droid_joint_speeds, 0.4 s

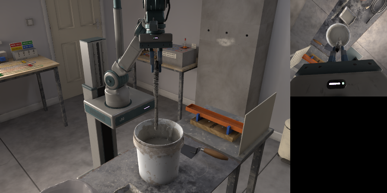R joints -14 38 -78 55 -140 -99 1, 576 -213 1285, 14 -13 -98, -71 -70 -1, 12. Torso joints 509. Base. Camera 1146 -819 1567, -65 63 -42, 70 71 -2

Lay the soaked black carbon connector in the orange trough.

[-0.25, -0.07, -0.04, -0.07, -0.02, 0.13, 0.01, 1.00, 0.000, 0.000, 0.000, 0.000]
